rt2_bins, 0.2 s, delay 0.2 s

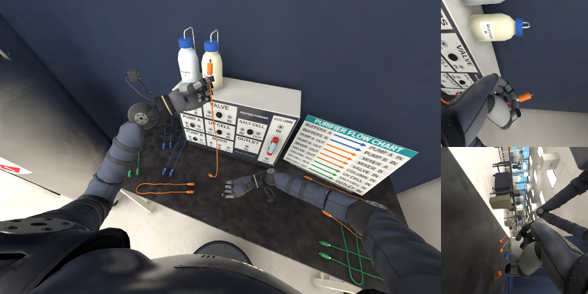R 405 43 86, 21 75 -62, -80 50 33, 21, tips 16 22 107, 17 72 107, 6 44 74, -10 40 66, -22 39 60. L 512 109 564, 5 -87 50, -91 16 38, 0, tips 18 -37 106, 19 -53 108, 6 -45 65, -10 -43 57, -22 -41 52. Base. Head 11 52. Camera 124 14 763, 61 12 -78, 19 -98 0

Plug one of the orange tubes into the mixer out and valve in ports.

0 128 128 128 128 128 128 200 128 128 128 128 128 128 128 128 128 128 128 128 128 128 128 128 128 125 128 128 128 255 128 128 128 128 128 128 128 128 128 128 128 128 128 128 128 128 128 128 128 128
